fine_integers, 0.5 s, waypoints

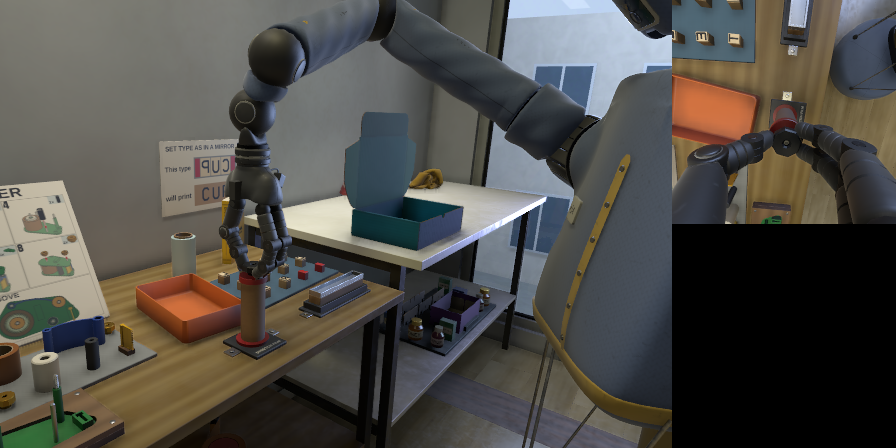R 702 -3 158, -1 0 -100, -90 43 0, 26, tips 0 -24 176, 15 23 177, -15 26 178. Camera 460 765 438, 12 -96 -25, -99 -14 5
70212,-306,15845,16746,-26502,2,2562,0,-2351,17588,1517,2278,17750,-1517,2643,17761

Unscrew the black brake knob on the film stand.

70244,200,16020,27216,-15754,-54,1110,0,671,16094,1517,-253,16734,-1517,180,16844
